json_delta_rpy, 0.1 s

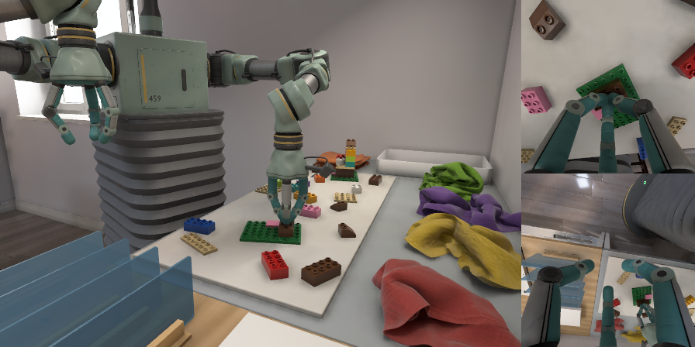R 347 -288 239, 0 0 -100, 0 100 0, 47, tips 0 -31 146, 27 16 147, -27 16 147. L 542 34 54, 0 0 -100, 66 -76 0, 0, tips 0 7 147, 6 -4 147, -5 -4 147. Base. Camera 1009 -463 317, -72 65 -24, 67 74 0

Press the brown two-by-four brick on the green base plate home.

{"left": {"position": {"x": 0.2, "y": 0.3, "z": -2.4}, "index": {"index_x": -0.3, "index_y": 1.3, "index_z": -0.8}, "middle": {"middle_x": 0.7, "middle_y": 1.5, "middle_z": -0.9}}}
